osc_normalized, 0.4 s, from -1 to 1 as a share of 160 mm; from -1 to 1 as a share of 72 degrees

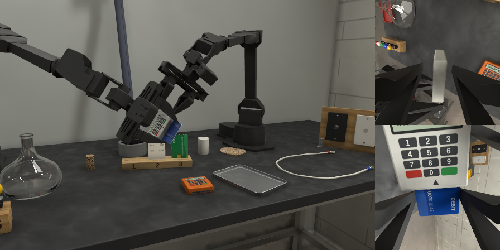R 380 -1 171, -7 82 -57, -3 57 82, 53. L 305 18 208, 5 -58 -81, -6 81 -58, 37. Camera 1047 -250 344, -89 40 -22, 41 91 1

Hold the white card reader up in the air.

[0.002, 0.001, 0.001, 0.000, 0.000, 0.000, -0.30, 0.000, -0.114, -0.180, -0.002, 0.001, 0.014, -0.11]
